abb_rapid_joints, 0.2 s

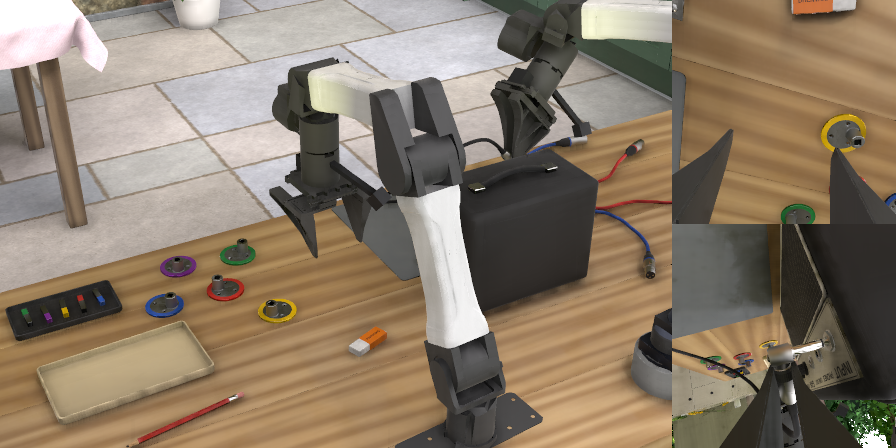R joints 22 26 71 70 42 -63, 404 -48 156, -15 75 -65, -99 -8 14, 13. L joints 1 23 78 78 90 1, 397 294 116, 2 0 -100, 0 100 0, 75. Camera -696 940 924, 73 -43 -52, -52 -85 -2
T_ROB_R: MoveAbsJ [22.5,25.8,71.4,69.9,41.7,-62.6], vmax, fine, tool0;
T_ROB_R: g_MoveTo 12.6;
T_ROB_L: MoveAbsJ [0.7,23.0,77.7,78.0,89.8,0.9], vmax, fine, tool0;
T_ROB_L: g_MoveTo 75.0;

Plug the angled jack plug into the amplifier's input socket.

T_ROB_R: MoveAbsJ [22.8,24.8,73.0,69.6,41.2,-62.2], vmax, fine, tool0;
T_ROB_R: g_MoveTo 2.6;
